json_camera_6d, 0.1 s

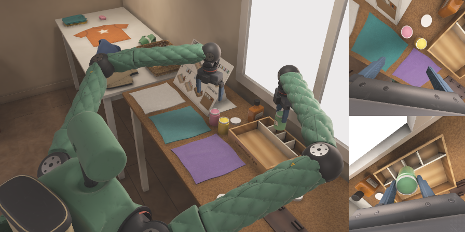R 482 0 1489, 4 81 59, 15 58 -80, 53. L 163 -103 1537, 4 81 59, 76 36 -54, 110. Base. Camera 1057, -4 -81 -59
{"right": {"position": [0.482, 0.000, 1.489], "rotation": [0.988, -0.119, 0.094, 0.146, 0.575, -0.805], "gripper": 0.053}, "left": {"position": [0.163, -0.103, 1.537], "rotation": [0.646, -0.468, 0.603, 0.763, 0.358, -0.539], "gripper": 0.110}, "base": [0.000, 0.000, 0.000]}

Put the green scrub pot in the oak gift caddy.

{"right": {"position": [0.470, -0.023, 1.521], "rotation": [0.966, -0.184, 0.181, 0.255, 0.560, -0.789], "gripper": 0.043}, "left": {"position": [0.163, -0.103, 1.538], "rotation": [0.646, -0.469, 0.602, 0.762, 0.357, -0.540], "gripper": 0.110}, "base": [0.000, 0.000, 0.000]}
